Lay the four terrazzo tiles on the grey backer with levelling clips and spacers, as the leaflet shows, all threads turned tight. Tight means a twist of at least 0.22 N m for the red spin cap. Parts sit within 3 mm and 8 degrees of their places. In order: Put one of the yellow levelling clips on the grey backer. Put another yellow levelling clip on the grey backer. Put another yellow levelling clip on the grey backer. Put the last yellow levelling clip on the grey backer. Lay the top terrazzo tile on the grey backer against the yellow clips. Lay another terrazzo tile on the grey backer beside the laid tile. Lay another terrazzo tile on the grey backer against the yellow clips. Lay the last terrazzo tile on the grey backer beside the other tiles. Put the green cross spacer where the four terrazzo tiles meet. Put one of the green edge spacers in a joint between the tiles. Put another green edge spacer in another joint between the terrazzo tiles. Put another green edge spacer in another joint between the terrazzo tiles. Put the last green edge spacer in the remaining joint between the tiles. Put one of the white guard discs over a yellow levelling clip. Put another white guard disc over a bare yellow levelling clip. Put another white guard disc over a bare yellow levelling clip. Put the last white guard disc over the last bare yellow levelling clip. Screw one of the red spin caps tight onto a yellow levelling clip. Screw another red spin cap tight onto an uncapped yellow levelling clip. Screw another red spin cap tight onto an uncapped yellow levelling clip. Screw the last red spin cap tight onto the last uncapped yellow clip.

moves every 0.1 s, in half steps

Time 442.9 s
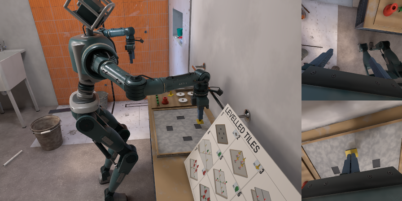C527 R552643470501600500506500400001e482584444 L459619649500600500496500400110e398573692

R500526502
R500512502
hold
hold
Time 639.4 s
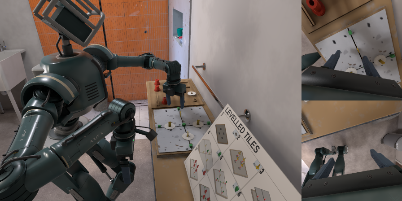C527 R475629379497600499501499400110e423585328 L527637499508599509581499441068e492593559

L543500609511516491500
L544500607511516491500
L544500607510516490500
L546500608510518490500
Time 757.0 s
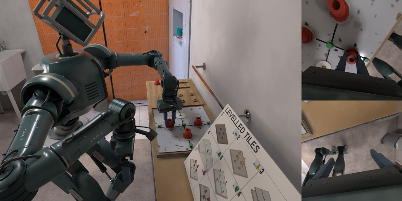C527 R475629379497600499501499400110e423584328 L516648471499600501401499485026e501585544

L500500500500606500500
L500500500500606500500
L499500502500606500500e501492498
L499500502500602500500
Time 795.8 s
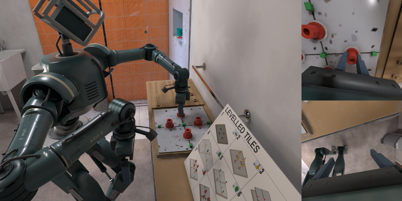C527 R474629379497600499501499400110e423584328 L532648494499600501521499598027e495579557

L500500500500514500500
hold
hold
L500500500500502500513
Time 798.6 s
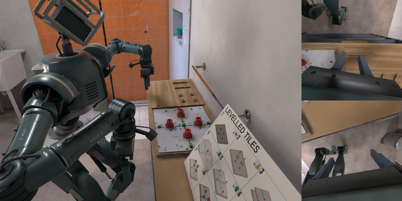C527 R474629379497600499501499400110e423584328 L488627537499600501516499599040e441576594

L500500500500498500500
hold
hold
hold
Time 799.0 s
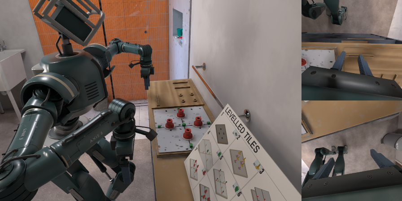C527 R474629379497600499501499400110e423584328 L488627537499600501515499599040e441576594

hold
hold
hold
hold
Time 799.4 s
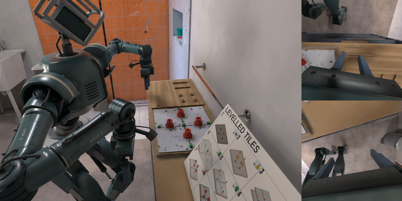C527 R474629379497600499501499400110e423584328 L488627537499600501515499599040e441576594

hold
hold
hold
hold
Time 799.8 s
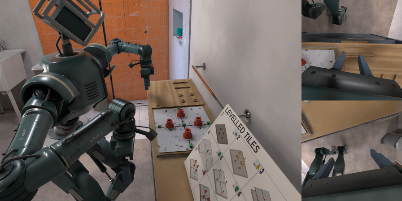C527 R474629379497600499501499400110e423584328 L488627537499600501515499599040e441576594

done
